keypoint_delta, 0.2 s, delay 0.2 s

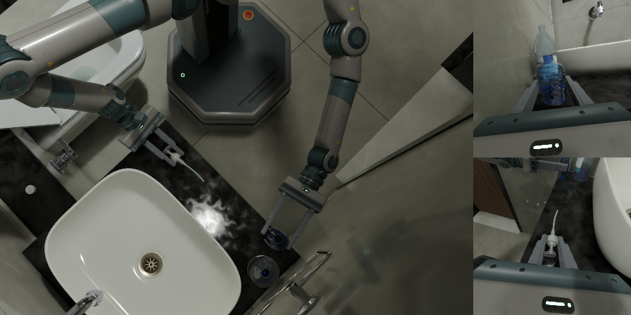R -164 1371 254, 60 66 -45, -60 0 -80, 28. L 124 1335 21, -52 0 -85, -85 0 52, 69. Camera 2257, 1 98 18, 100 -1 0

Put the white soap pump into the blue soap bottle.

R508446490493503497507499507 L500501500508500495492500505
